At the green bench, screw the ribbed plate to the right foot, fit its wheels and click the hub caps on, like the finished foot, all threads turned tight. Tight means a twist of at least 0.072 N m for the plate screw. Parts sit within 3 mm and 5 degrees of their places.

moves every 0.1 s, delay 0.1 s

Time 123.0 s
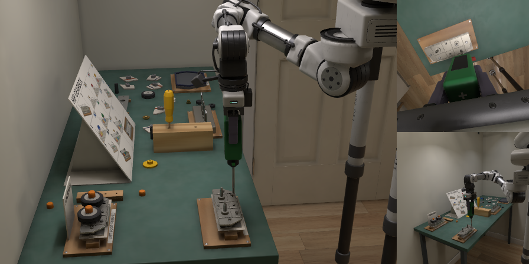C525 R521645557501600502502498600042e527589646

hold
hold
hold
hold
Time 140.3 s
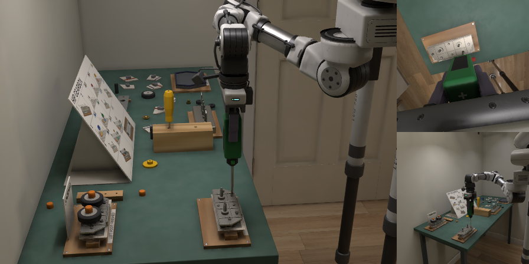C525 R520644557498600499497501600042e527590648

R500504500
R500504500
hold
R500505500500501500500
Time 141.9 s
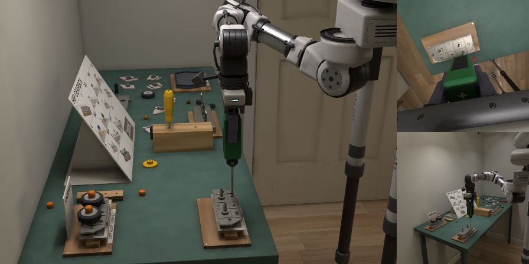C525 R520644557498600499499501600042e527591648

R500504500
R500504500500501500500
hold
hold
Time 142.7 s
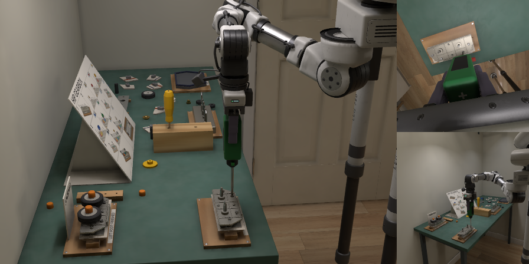C525 R520645557498600499499501600042e527591648

hold
R500504500
hold
R499499500500500500500
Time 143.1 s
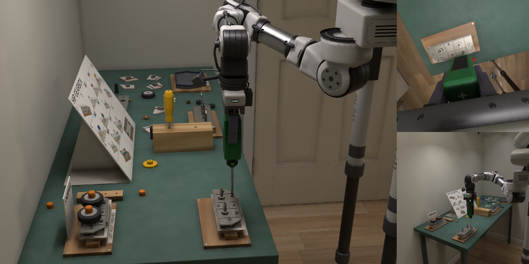C525 R520645557498600499499501600042e527591648

hold
hold
hold
hold
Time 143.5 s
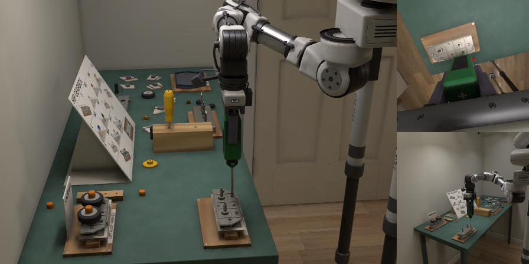C525 R520645557499600499497501600042e527591648

hold
R500496500500499500500
R500493499500496501500
R501490497
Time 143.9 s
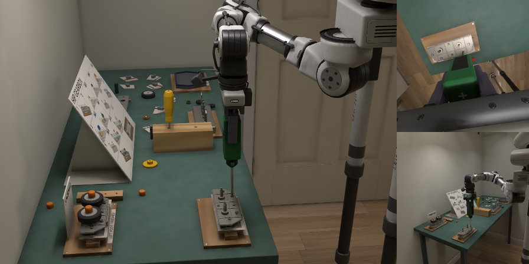C525 R520644557499600499497501600042e527591648

R502490493
R502492485
R502493476e487489477
R503495469e484487469
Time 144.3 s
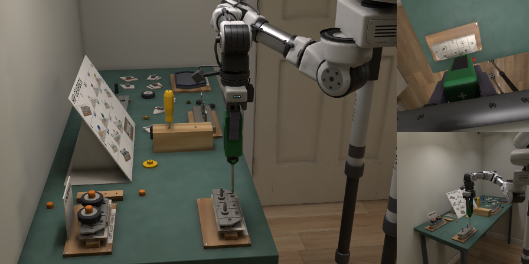C525 R520641553498600499495501600042e525589645

R503496466e483489464
R503499468500499501500e485492467
R503501474e489494473
R502502483
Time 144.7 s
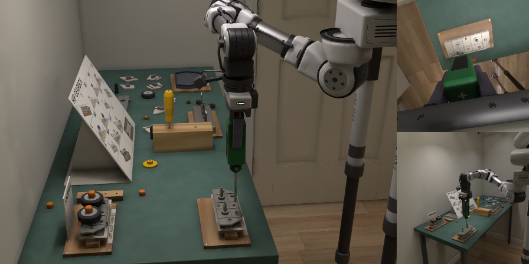C525 R521640540497600500494500600042e519585632

R501501489
hold
hold
hold
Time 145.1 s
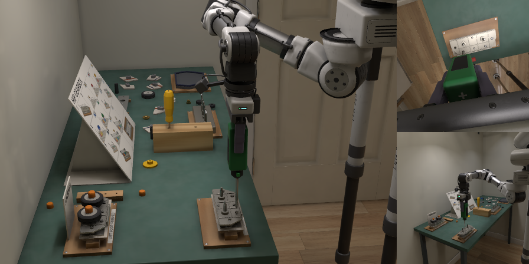C525 R522641536497600499494500600042e516584626

hold
R501501500
R501504500
R500505500501501500500
R500505500
R500504500
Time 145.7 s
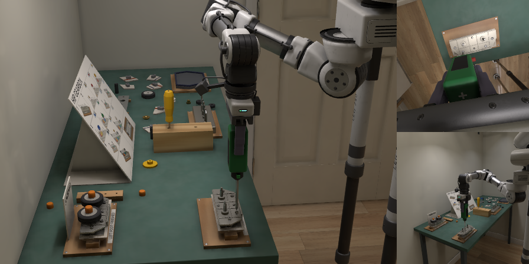C525 R522642536497600500494500600042e516585626

R500505500
R499505501
R499506501
hold
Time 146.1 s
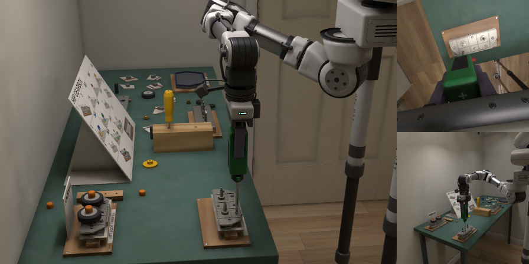C525 R522643536497600500495500600042e516586626

R500505500
R500505500500501500500
hold
R499504501
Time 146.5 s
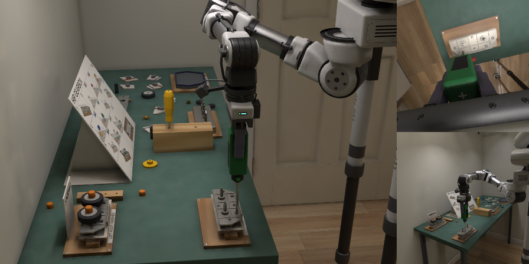C525 R522644536497600500495500600042e516586626

hold
hold
hold
R500504500
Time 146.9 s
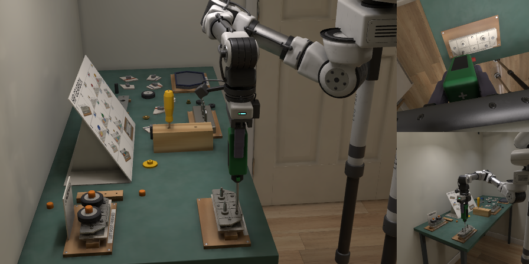C525 R522644536498600499496500600042e516586627

hold
hold
R500505500
R500505500500501500500
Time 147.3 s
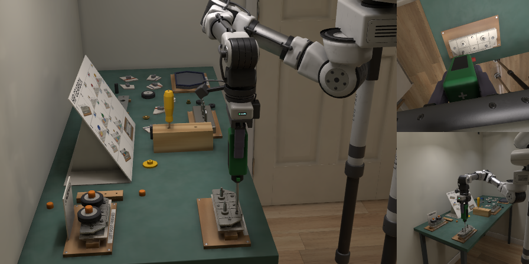C525 R522644536497600500496500600042e516586626

hold
R499504500
hold
hold
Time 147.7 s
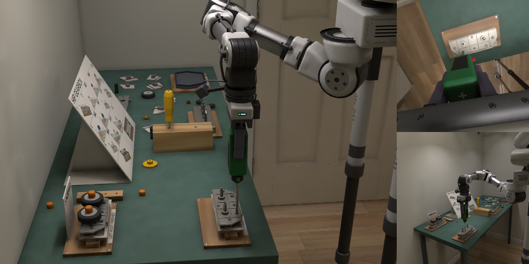C525 R522644536497600500497500600042e516586626

R500504500
R500505500
hold
R500504500500501500500
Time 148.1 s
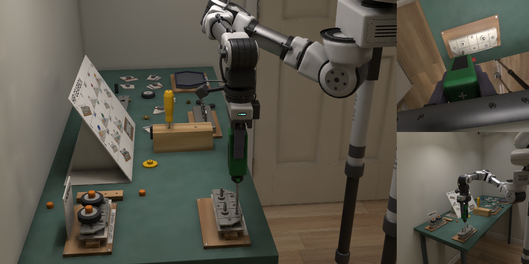C525 R522644536497600500497500600042e516586626

hold
R500505500
hold
hold
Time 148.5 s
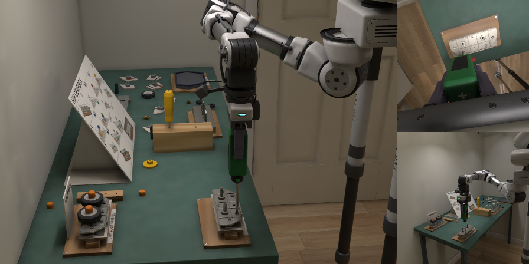C525 R522644536497600500497500600042e516586626

hold
hold
hold
R499504501500501500500
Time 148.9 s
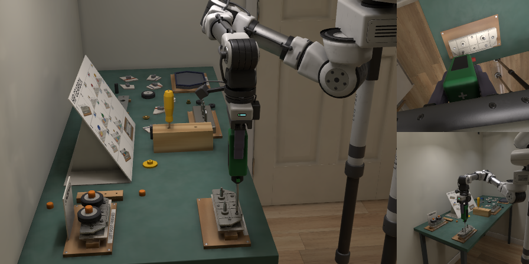C525 R522644536497600500497500600042e516586626

hold
hold
R500505500
hold
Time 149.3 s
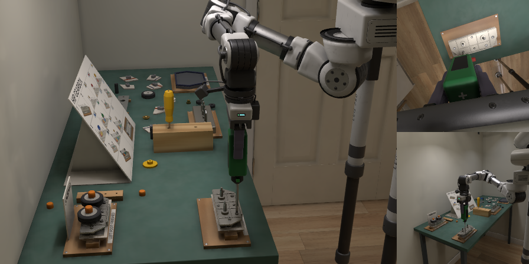C525 R522644536498600499498501600042e516587627

hold
hold
hold
hold
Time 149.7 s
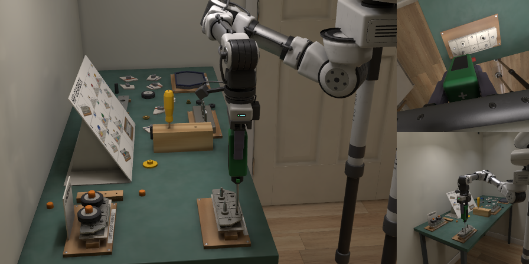C525 R522645536497600500498500600042e516586626

hold
R500504500500501500500
hold
R499499500500500500500
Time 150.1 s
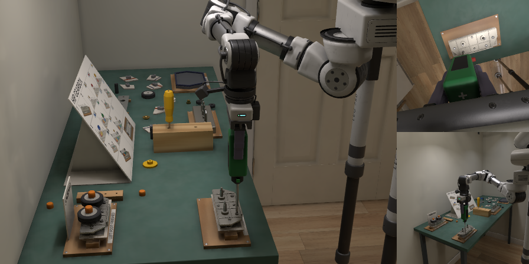C525 R522645536497600500498500600042e515587626

hold
hold
hold
hold
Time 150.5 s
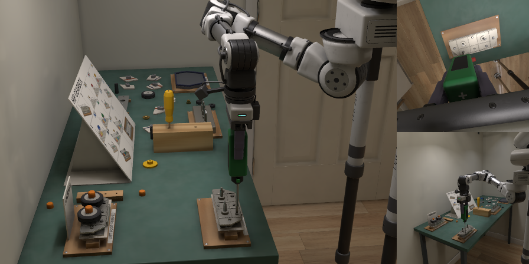C525 R522645536498600500496500600042e515587626

R500496500500499500500
R500493499500496500500
R499488497
R497488494
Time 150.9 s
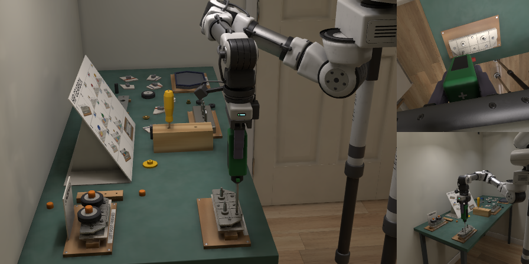C525 R522644536498600500494500600042e515587626

R492490488500500501500
R489494484
R490498485e496496484
R493501490
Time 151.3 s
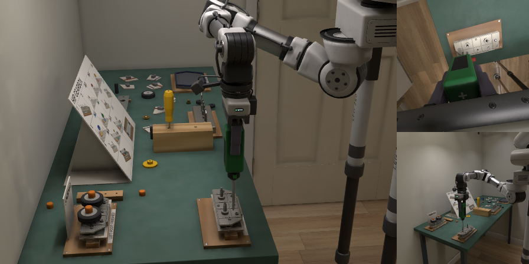C525 R519640532497600500493500600042e514586622

R497501495
hold
hold
hold
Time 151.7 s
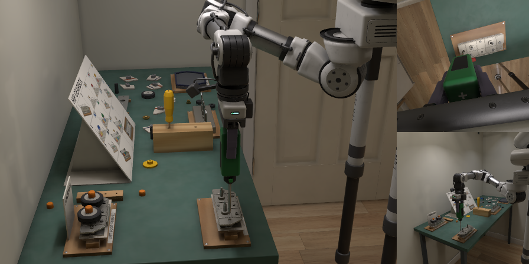C525 R517640529497600499493500600042e513585619

R500501500
R500503500
R500505500
R500505500
R500505500
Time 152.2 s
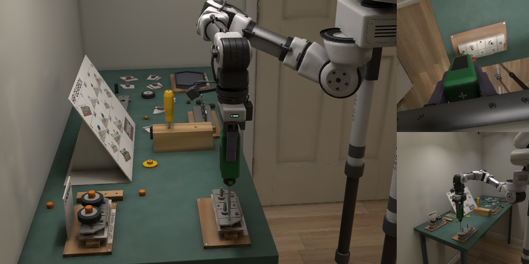C525 R517642529497600500493500600042e513586619

R500505500
R500505500
R500505500
hold
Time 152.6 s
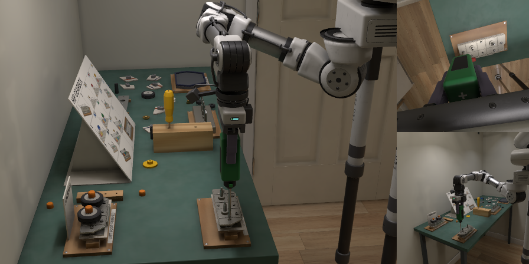C525 R517644529497600500493500600042e513587619

R499505500500501500500
R499505500
hold
hold
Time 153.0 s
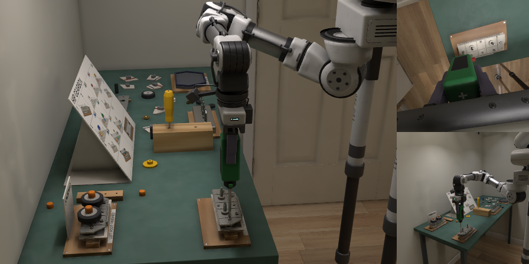C525 R517644529497600500494500600042e512587619

hold
hold
hold
hold
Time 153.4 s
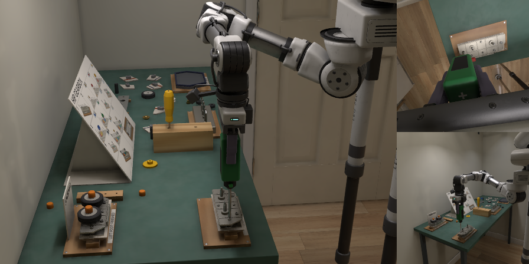C525 R517644529497600500494500600042e512587619

hold
R499505500
R499505500500501501500
hold
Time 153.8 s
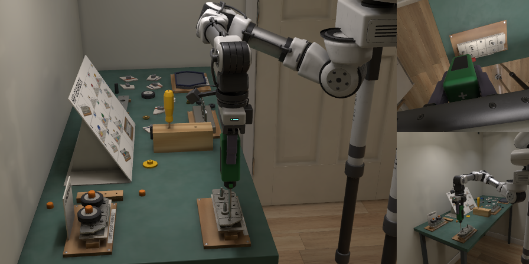C525 R517644529498600500494500600042e512587619

hold
hold
hold
hold
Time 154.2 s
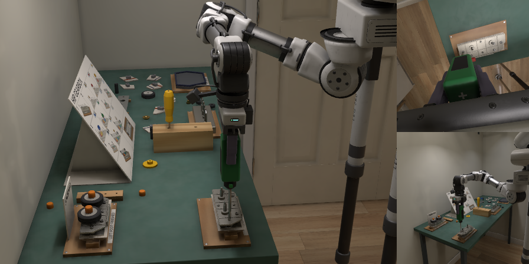C525 R517644529497600500495500600042e512587619

hold
R499504500500501500500
hold
R499505501
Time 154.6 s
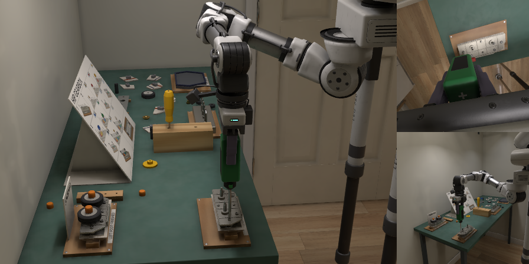C525 R517644529497600500496500600042e512587619

hold
hold
hold
R499504500500501501500
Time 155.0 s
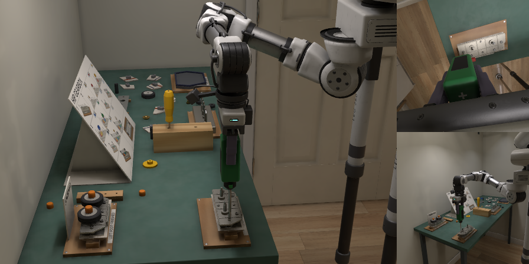C525 R517644529498600500496500600042e512587619

hold
R499505500
hold
hold
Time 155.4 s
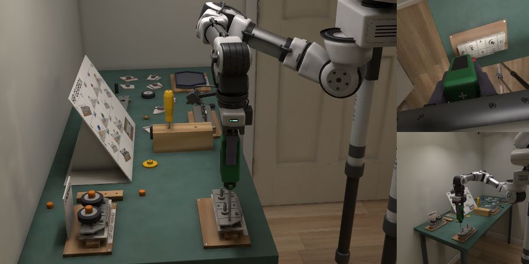C525 R517644529497600500497500600042e512587619

hold
hold
hold
hold
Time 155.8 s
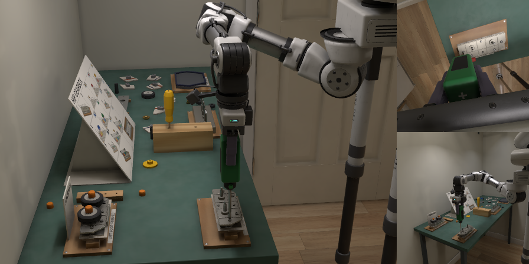C525 R517645529497600500497500600042e512587619

hold
R499505500500501501500
hold
hold
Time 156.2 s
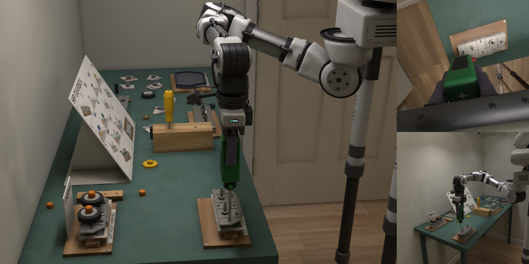C525 R517645529497600500497500600042e512587619

R499500500500500500500
hold
hold
hold
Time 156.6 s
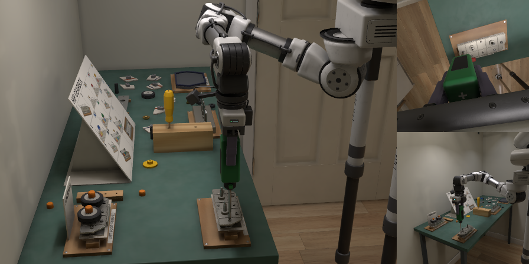C525 R517645529498600500495500600042e512588619

hold
hold
R500500500
R500499500
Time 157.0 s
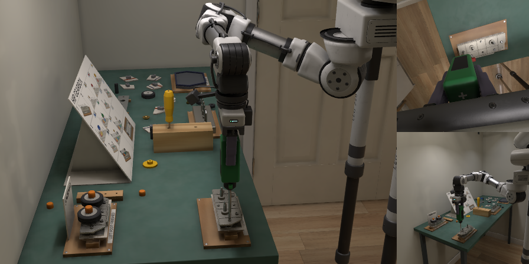C525 R517645529498600500496500600042e512588619

R500497500500498500500
R500493500500496500500
R500489500500499500500
R500485501500503501500
R497477503
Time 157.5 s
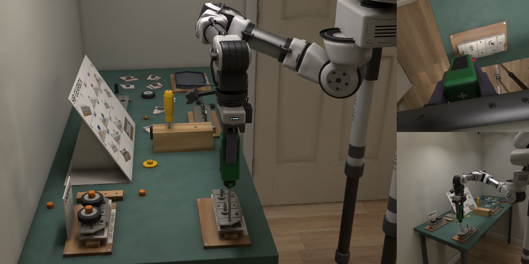C525 R517643529498600500493500600042e512587619

R493468509e508487508
R484463520e511489518
R477464530e514492527
R471471539e515499533
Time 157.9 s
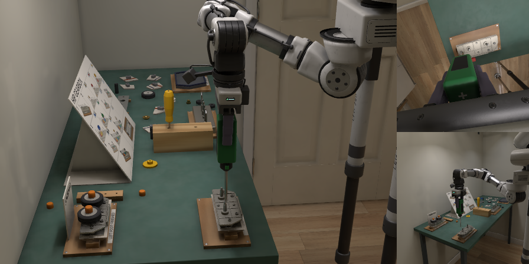C525 R514631532497600500496500600042e515583622

R469478544500499500500e516503535
R470486548e517507536
R472490550e518510536
R474495552e519512535
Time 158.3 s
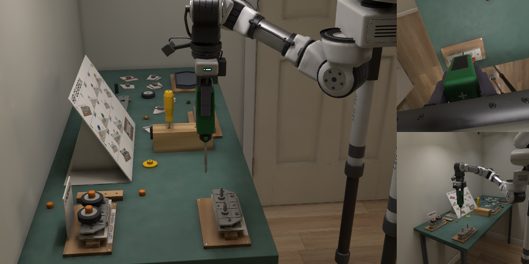C525 R502622550497600500495500600042e522584636

R475497553500499500500e521511534
R478500555e529499534
R481501556500499500500e532496532
R485503556e530504531
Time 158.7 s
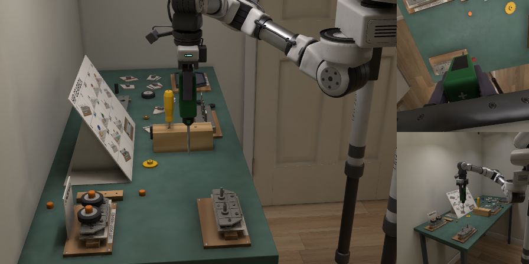C525 R492621571497600500494500600042e531587650

R488505556500499500500e531504528
R491507557e535499527
R494507558501499500500e535501525
R497507558e532510524
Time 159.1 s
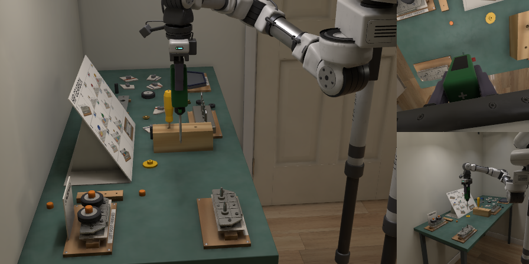C525 R487623594498600499493500600042e544588662

R500509558500499500500e532515523
R503509558e533513521
R506510557500499500500e539501518
R509510556e540498515
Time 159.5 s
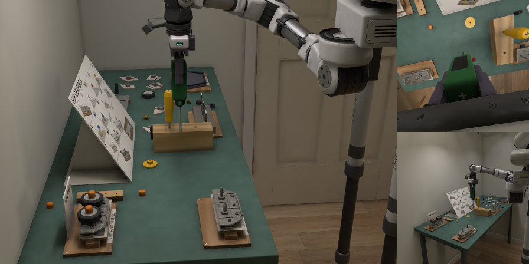C525 R487627618497600499492500600042e558593671

R511510556e538504514
R513510555e534512513
R515511553500499500500e534515512
R515510545e529513509
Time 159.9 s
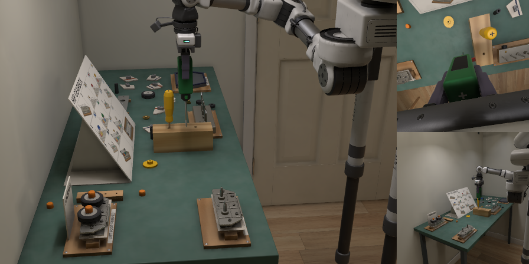C525 R491631640497600499491500600042e573594677

R513507536e523509506
R509504526e517506504
R507502518e512502502
R504500509
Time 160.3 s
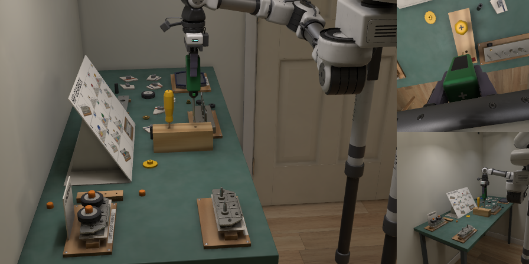C525 R496635656497600499490500600042e583599680

hold
hold
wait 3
R499501499
R498503498
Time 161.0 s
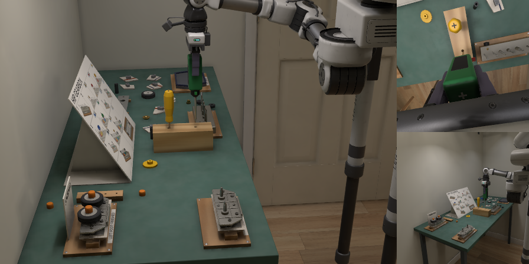C525 R497635658497600500490500600042e584599680

R498504497
R499504498
R500505499
R501505500
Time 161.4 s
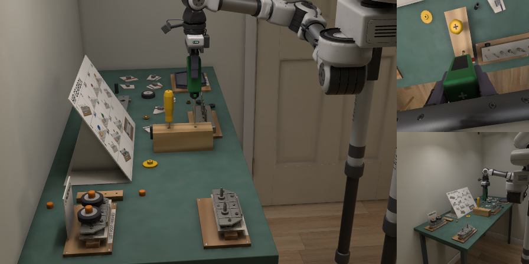C525 R497637657497600500490500600042e583600680

R501505500
R500505500
R500505500
R500505500
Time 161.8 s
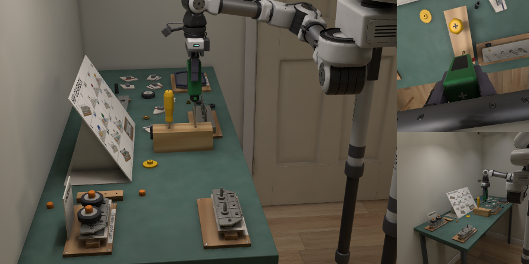C525 R497640657497600500490500600042e584601680

R500505500
R500505500
R500505500500499501500
R500505500
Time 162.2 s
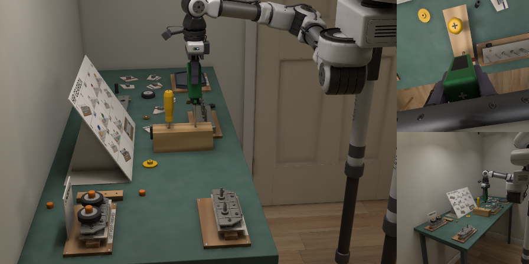C525 R497642657498600500490500600042e584603681

R500505500500500501500
R499505500
R499505500e501499500
R499505500
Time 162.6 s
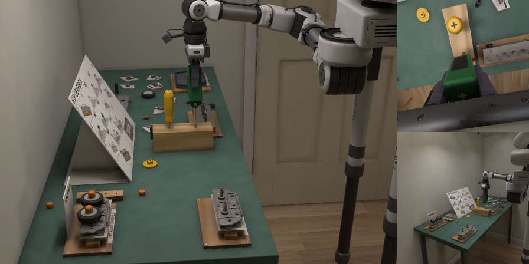C525 R497644657498600500490500599042e584604681

R500504500
R500505500
R500505500
R499506500
